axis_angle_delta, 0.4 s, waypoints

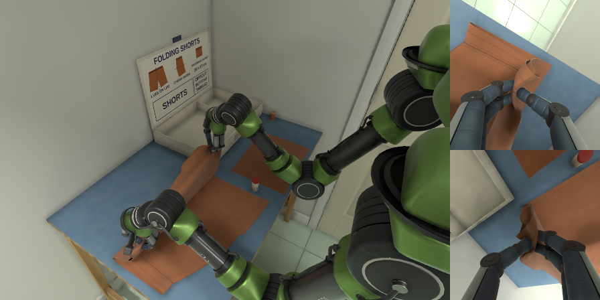R 613 -113 209, 24 0 -97, -87 44 -21, 0, tips 0 4 141, 12 20 146, -12 19 145. L 613 270 107, 24 -1 -97, 90 37 22, 0, tips 0 -5 141, 12 -22 145, -12 -21 145. Base. Camera 189 505 822, 38 -66 -65, -85 -52 2

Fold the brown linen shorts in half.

right position: -2.2 0.0 -1.3; rotation: -0.10 -0.98 0.19 3.0; thumb: 0.0 1.9 -1.4; index: 0.0 -2.1 -0.8; middle: 0.0 -2.1 -0.8
left position: -0.9 0.0 -0.5; rotation: 0.05 -1.00 -0.01 3.0; gripper: 0.0; thumb: 0.0 -1.8 -1.3; index: 0.0 2.0 -0.7; middle: 0.0 1.9 -0.7
base: 0.0 0.0 0.0
